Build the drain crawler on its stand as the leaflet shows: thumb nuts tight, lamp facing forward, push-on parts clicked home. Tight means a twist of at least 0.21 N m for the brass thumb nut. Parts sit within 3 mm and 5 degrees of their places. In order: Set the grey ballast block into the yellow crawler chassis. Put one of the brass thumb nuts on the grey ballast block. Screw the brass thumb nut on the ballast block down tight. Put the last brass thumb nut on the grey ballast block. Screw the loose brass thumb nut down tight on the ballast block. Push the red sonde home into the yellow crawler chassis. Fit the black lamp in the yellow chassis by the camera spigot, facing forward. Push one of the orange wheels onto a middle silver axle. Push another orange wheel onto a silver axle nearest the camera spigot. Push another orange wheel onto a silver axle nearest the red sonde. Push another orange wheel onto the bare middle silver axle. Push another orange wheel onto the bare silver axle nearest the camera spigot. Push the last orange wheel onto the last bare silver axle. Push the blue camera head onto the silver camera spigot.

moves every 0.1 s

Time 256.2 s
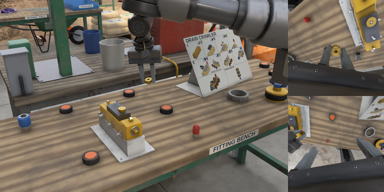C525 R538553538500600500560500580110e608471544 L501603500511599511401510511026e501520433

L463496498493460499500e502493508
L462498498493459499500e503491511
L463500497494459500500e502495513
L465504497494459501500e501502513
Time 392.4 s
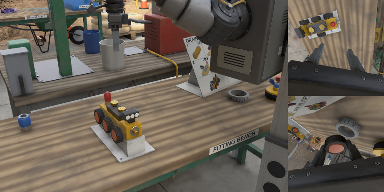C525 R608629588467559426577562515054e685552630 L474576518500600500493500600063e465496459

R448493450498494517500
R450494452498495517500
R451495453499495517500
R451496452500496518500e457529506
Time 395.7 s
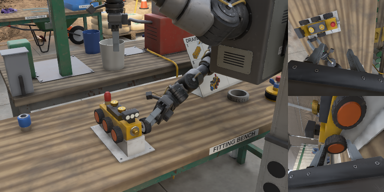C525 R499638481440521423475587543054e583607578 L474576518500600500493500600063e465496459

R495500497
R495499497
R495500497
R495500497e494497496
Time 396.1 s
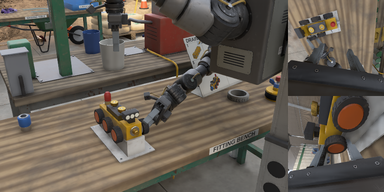C525 R497638480440521423475587543054e582607576 L474576518500600500493500600063e465496459

R495500497
R495500497
R495500497
R494500496
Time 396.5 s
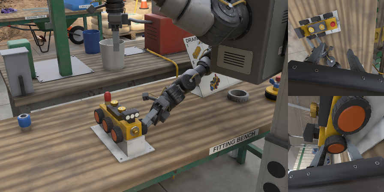C525 R495638479440521423475587543054e580606575 L474576518499600500494500600063e465496459

R492500495
R490500494
R488500493
R486500492
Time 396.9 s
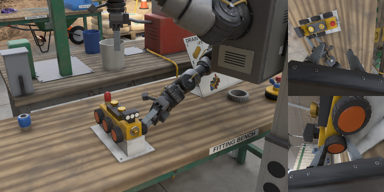C525 R495638479441521422475587543054e580606574 L475576519499600500494500600063e465496459

R484500491
R497501498
R497501499500501500500
hold
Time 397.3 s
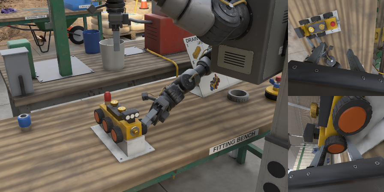C525 R495638479441521422475587543054e580606575 L474576518500600500493500600063e465496459

hold
hold
L499500500
R498500499500501500500
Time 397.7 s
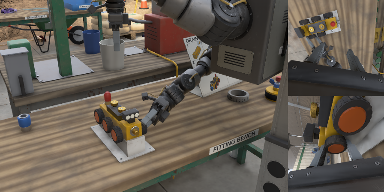C525 R495638479441521422475587543054e580606575 L474576518499600500493500600063e465496459

R500500501
R502500502
hold
hold
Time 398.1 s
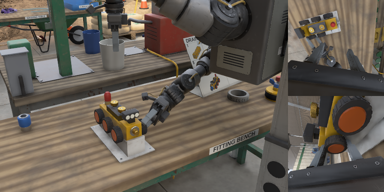C525 R495638479441521422475587543054e580606575 L474576518500600500493500600063e465496459

hold
R501499501500500500500
hold
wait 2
R500500500
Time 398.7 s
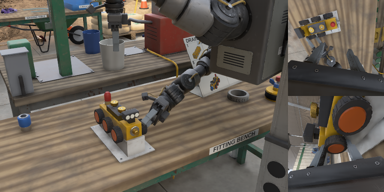C525 R495638479441521422475587543054e580606575 L474576518500600500493500600063e465496459

hold
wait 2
R500500500500500500510
R500500500500500500508
hold
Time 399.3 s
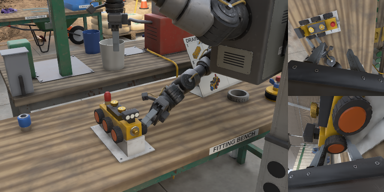C525 R495638479441521422475587543055e580606575 L474576518500600500494500600063e465496459

hold
R501499500
R505499502 L495503500500501501500e501497499
R509500505500501500500 L487506499500503502519e503495499
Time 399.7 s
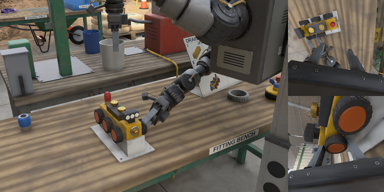C525 R496638479441521422475587543062e581606576 L473577518499600500494500600063e465496459

R514500510502501500500 L476511498500505503500e500500497
R519499513505499499500 L465517497501507504500e495509496
R524496519510497498500 L455522496501508505500
R528494526516494497500 L449526496501509505500
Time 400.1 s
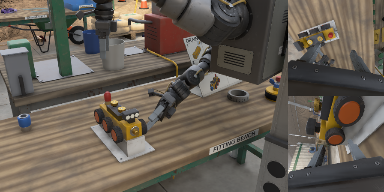C525 R503637484442527424475584549062e584605584 L460583517494600501503499600082e463498457

R530489532523490496500e487453545 L445528496500509505500
R531484537528486495500e476432543 L443529497500508506500
R529480541530484495500e471419535 L439529497501506508500
R527478543530482495500 L436529498503504511500e489528499
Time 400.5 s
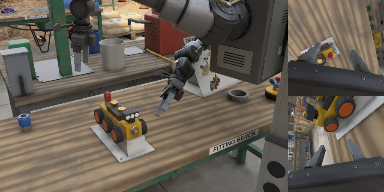C525 R514633497454552428471567568062e577581601 L441593516489599502513500599082e460506458

R528476545530479495500 L434527498504503517500e488535494
R529473549531476495500 L433526498505501523500e488541488
R529472550529475496500 L433524498506499529500e490541487
R529471550527474497500 L433523497506498533500e492541487
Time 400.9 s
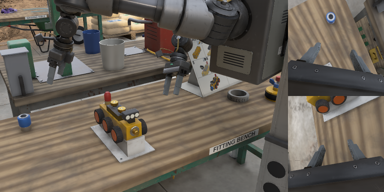C525 R526621518478583449448535578062e570547606 L411606515460591508516499599082e455521455

R530470550525473497500 L434524496505496533500
R530469551524472498500 L437526496504494529500
R531467553524470499500 L445529496502493523500e497539512
R530466553523469499500 L457532496501493515500e497538516
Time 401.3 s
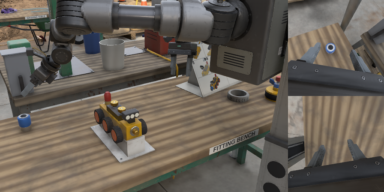C525 R538609538494596474421511561062e572520605 L385616512428569507510500600082e453536456

R527468547520472498500 L469533496501494508500
R522473538517477498500 L480531498501495504500
R516481527512484499500 L490525499
R510487518508490499500 L497517501
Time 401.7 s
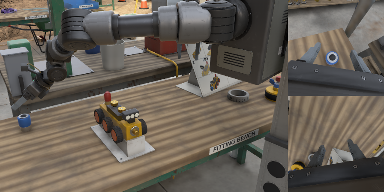C525 R546599553499600495407501536062e578502603 L376628511423564502503501600082e453547463

R505493510504495499500 L500509501
hold
hold
hold
hold
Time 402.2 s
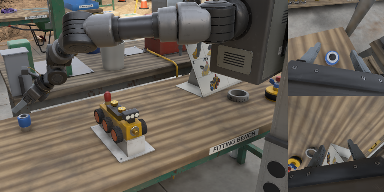C525 R547597556500600500404500530062e579500602 L376631511423564502503500600082e454549464

hold
L499500499
hold
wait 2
L501505500500500499500
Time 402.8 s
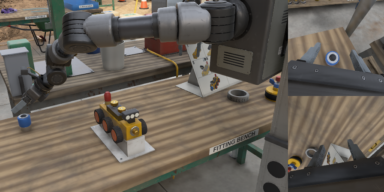C525 R547597556500600500405500530062e579500602 L375631511423564502503500600082e454549464

L502510499
L502518499
L502524499
L501526499
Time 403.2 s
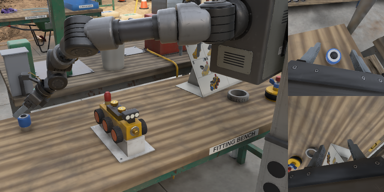C525 R548597556500600500405500530062e579500602 L376637510424564502503500600082e454553465

L501525500
L500523500
L500519500
L501513500
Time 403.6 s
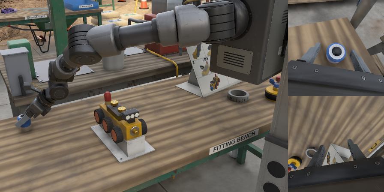C525 R547597556500600500404500530062e579500602 L376647510424564502503500600082e456560468

L501508501
hold
L500501500
hold
hold
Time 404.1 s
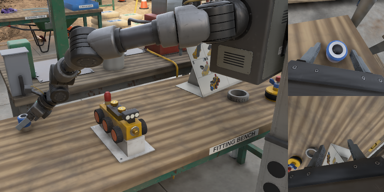C525 R547597556500600500404500530062e579500602 L376649510423564502503500600082e456562469

L501500500500500499460
L501500500500500499460
L500499500500500500460
L500499499500500500460
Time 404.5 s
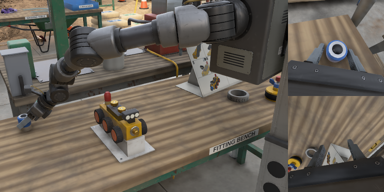C525 R547597556500600500405500530062e579500602 L376649510424565502503500600064e456561469

L500499499500500500460
L500500500500500500460
L500500500500500500490
L500500500500500500490
R502500504 L500498500500500500490
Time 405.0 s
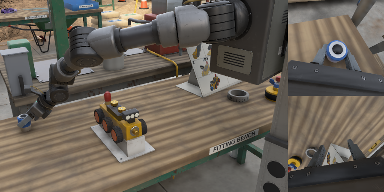C525 R548597556500600500404500530062e579500602 L376649510424565502503500600047e456561469

R506500509501499501500 L500495500
R511498518502499502525e515493510 L500488500
R515495528503500503500 L501479500e496483496
R519490539503500504500 L502473500500500499500
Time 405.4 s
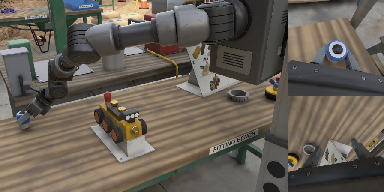C525 R552596565497600503404496529087e584498606 L376644510424565502503500600047e455558468

R520485550504500506500 L503472501500502497500
R520481559505500506500 L503477501501503495500
R518478563505499506500 L503481500502504493500
R516477561505499506500e560491523 L504485499502504491500
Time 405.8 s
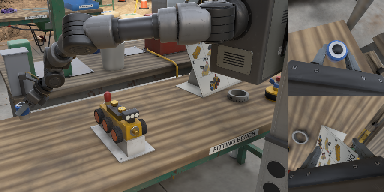C525 R559588589488599509405486528087e605494619 L377635510430571507507498600047e454550463

R515477560505500505500 L506487498502505489500
R515478559505500505500 L508488498502506488500
R517479562504500505500 L509489496502507488500
R520482565504500504500 L511488494503507487500
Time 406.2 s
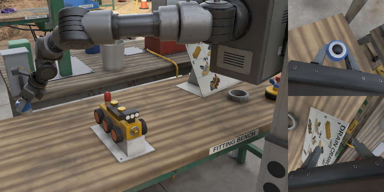C525 R564580610482597514406479526087e629494627 L380631509441580513514494599047e453545457

R523485566504500504500e553508509 L515487490503507485500
R526488564504500504500 L519483486503507486500
R527491559503500503500 L523481481503507488500
R529494556503500502500 L525479477502505492500
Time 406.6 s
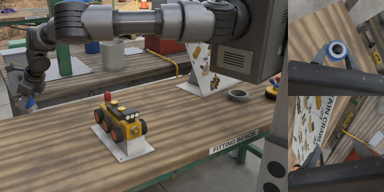C525 R575575639476596518407472525087e649499630 L388624503460589523522485596047e454539447

R531498556503500502500 L524477476
R534501555e534515501 L520476479499499501500
R537505554e531514499 L515476485498496507500
R538508551e527514499 L508476490497494512500
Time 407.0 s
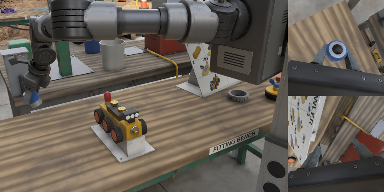C525 R587575658475595520408470524087e663505631 L395616496458588522521487597047e456535433

R539511547e524516500 L502476492497492515500
R542513544e521516500 L498476493497490517500
R546517543500500499500e520516499 L497477492496489519500
R551521540499501498500e517516499 L498478492496490519500
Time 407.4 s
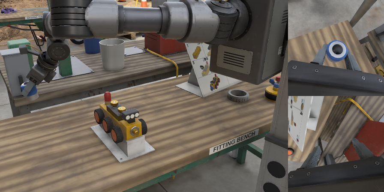C525 R607582679475595519407471525087e673512631 L395606492434575509509496600047e457532430

R554524536499501497500e515515499 L499481494497493516500
R555527532498504496500e512516500 L500487495498495512500
R553528526499507495500e511520501 L500493496499497506500
R553530519499511493500 L500498498499498503500
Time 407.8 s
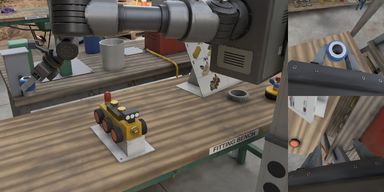C525 R626591690481596518408476530087e678519631 L395601491424565503503500600047e457532432

R556532514499515492500
R558534509500519490500
R560537504500522489500
R556537498501522489500
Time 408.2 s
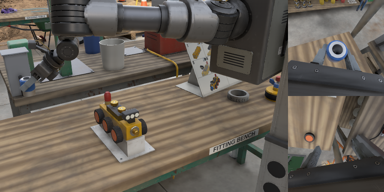C525 R652607695500598519417489555087e682526631 L395602490424565502502500600047e457532433

R554537492502521489500
R551538487503521488500e517524494
R551541483504521488500
R548543481505520488500
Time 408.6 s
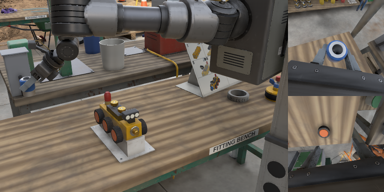C525 R670621690519596520434498575087e688535629 L395602490424565502502500600047e457532433

R539544481505518489500
R529541483504514491500e500519501 Le500499500
R518535488503509494500e498518501
R510526494502505497500e496514501
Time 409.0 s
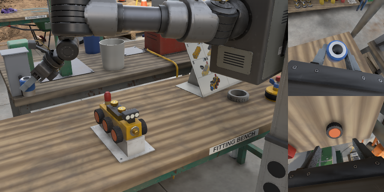C525 R683637684535591520450500587087e689542629 L395602490424565502502500600047e457532432

R504519497e496509502
R501511499
R500505500500500500500
hold
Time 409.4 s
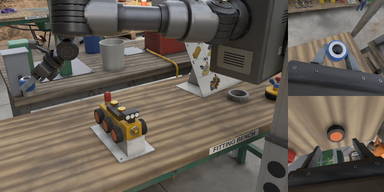C525 R684643683537591520452500588087e688545629 L395602490424565502502500600047e457531433

hold
hold
R501503501
R502507502
R502514503
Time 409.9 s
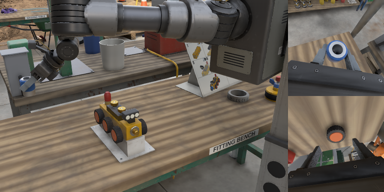C525 R684644684537591520452500588087e687545630 L395602490424565502502500600047e457531433

R502520504
R502523502e491516504
R500521501
R500515500
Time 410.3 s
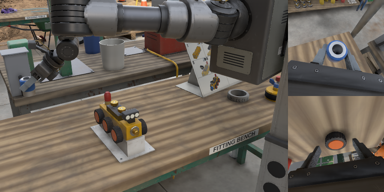C525 R685652685537591520452500588087e684550631 L395602490424565502502500600047e457532433

R500508499
R500503499
R500501500500501500500
hold
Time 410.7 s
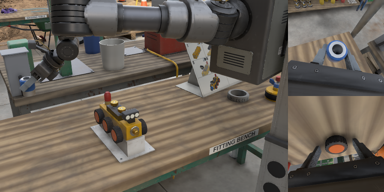C525 R685655685537591520452500588087e683551631 L395602490424565502502500600047e457531433

hold
hold
R501499500500500500460
R501499500500500500460
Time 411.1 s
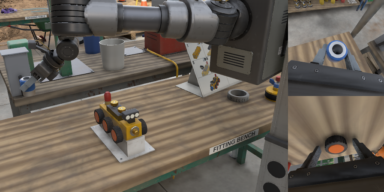C525 R685655685537591520452500588085e683551631 L395602490424565502502500600047e457531433

R501500500500500500460
R500500500500500500460
R500500500500500500460
R500500500500500500490
